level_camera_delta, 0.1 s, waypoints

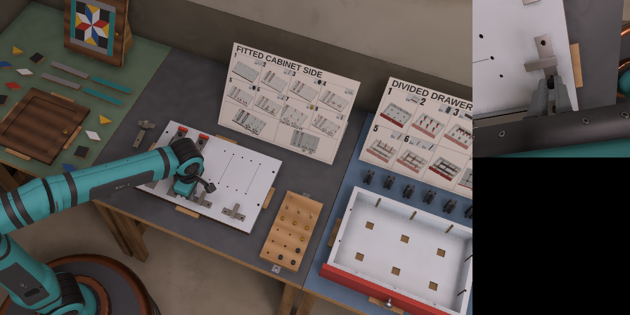R -150 1375 702, 0 100 0, -40 0 -91, 11. Camera 1425, -1 85 52, 100 1 0

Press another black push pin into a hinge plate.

R500502500500500500489
